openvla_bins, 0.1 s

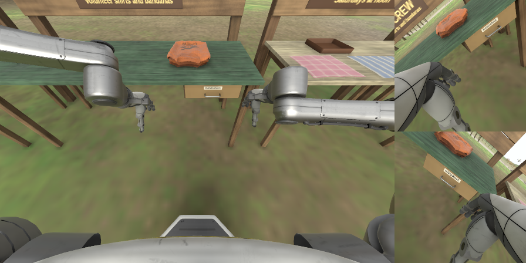R 225 -78 579, 0 64 77, -1 -77 64, 104, tips 9 -10 133, 25 113 135, 7 113 135, -12 113 132. L -204 -56 547, 0 64 77, -2 77 -64, 104, tips 9 10 133, 25 -113 135, 6 -113 135, -11 -113 132. Base. Head 0 50. Camera 1237, 0 -64 -77

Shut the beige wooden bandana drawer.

done
